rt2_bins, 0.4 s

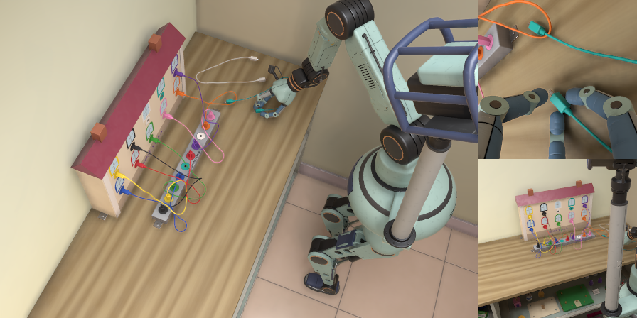R 448 -149 819, 57 36 -74, -63 -39 -68, 24, tips 0 -21 147, 18 10 146, -17 10 146. Base. Camera 185 946 2420, 14 -47 -87, -93 -36 4

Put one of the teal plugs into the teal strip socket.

0 128 128 126 128 128 128 238 128 133 128 124 126 128 132 126 128 128 128 128
